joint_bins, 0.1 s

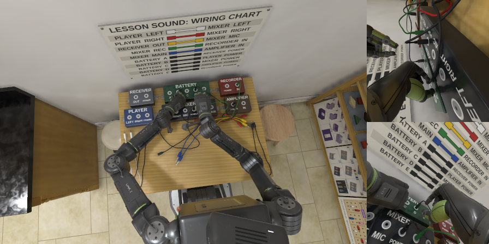R joints 32 4 -43 100 -21 -72 46, 580 -8 968, 49 1 -87, 87 0 49, 6, tips 15 32 124, 16 62 126, 6 44 74, -10 40 66, -21 39 60. L joints 64 34 -89 81 23 -18 -11, 641 93 879, 78 10 -62, -16 99 -3, 11, tips 15 -28 125, 15 -66 125, 7 -43 74, -10 -40 65, -22 -39 59. Torso joints 462. Base. Camera 255 104 1965, 21 -3 -98, -14 -99 0

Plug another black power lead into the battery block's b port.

128 128 128 128 128 128 128 15 128 128 128 128 128 128 128 128 128 128 128 128 128 128 128 128 128 128 128 128 128 128 30 128 128 128 128 128 128 128 128 128 128 128 128 128 128 128 128 128 128 128
